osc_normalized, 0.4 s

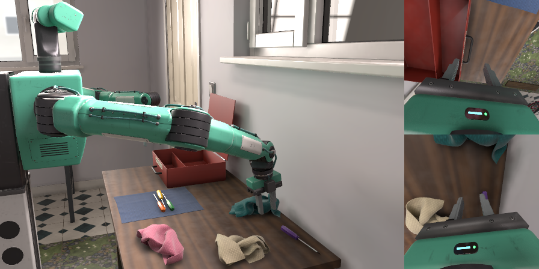R 711 -324 84, 15 1 -99, 99 7 15, 39. L 454 327 184, 0 0 -100, -100 -1 0, 60. Base. Camera 130 -1332 618, 32 92 -23, 94 -33 -2

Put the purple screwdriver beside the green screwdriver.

[0.236, -0.240, -0.079, -0.004, -0.026, 0.016, 0.28, 0.000, 0.000, 0.000, 0.000, 0.000, 0.000, -0.10, 0.000, 0.000, 0.000]
